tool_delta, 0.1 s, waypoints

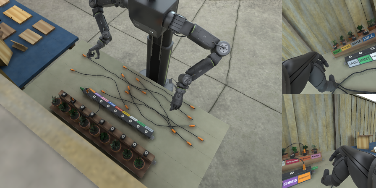R -349 1156 960, -6 61 -79, -93 -31 -17, 15, tips 14 20 91, 14 59 92, 5 37 63, -8 34 56, -18 33 50. L 190 1155 565, -26 94 -24, 23 30 93, 15, tips 15 -20 90, 14 -59 91, 5 -36 62, -8 -34 56, -18 -33 50. Base. Camera 1314, 0 87 50, 100 0 0

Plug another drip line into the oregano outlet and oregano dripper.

R495426503500501501501t500500500i500500500m500500500r500500501l500499500 L444543507494475513501t500500500m500500500r500500499l500500500 B500500500
